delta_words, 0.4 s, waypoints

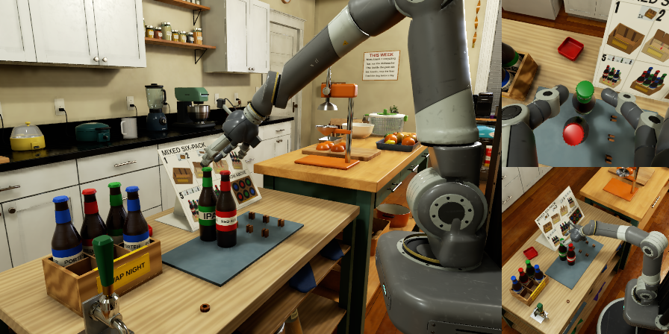R -111 208 997, -64 71 29, 42 0 91, 44, tips 0 -35 176, 30 122 159, 0 32 178, -30 125 157. Base. Camera 475, 0 23 97, 100 1 0

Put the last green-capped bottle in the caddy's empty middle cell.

R left 15 down 33 away 7 close 9t500505500i500503497m500495500r500500500 B500500500
